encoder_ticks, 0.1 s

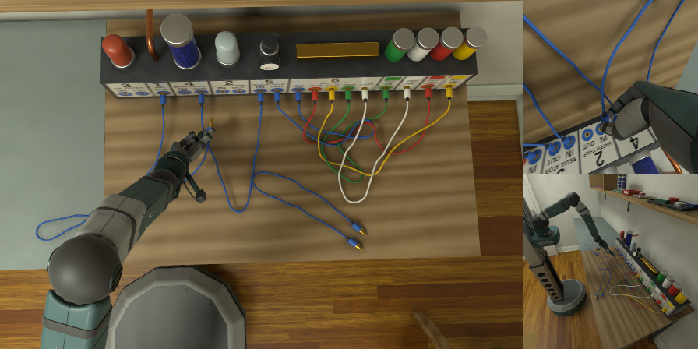R joints 17 56 104 -24 -130, 651 -220 87, 66 -69 -31, 23 57 -79, 3, tips 14 34 124, 16 59 124, 7 45 63. Torso joints 784. Base. Camera 385 -340 1276, 13 -1 -99, -3 -100 1
2244,2680,3231,1778,572,3,14,34,124,16,59,124,7,45,63,784,0,0,2048

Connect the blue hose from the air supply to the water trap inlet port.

2263,2726,3132,1871,383,0,17,54,117,19,40,117,7,46,63,784,0,0,2048
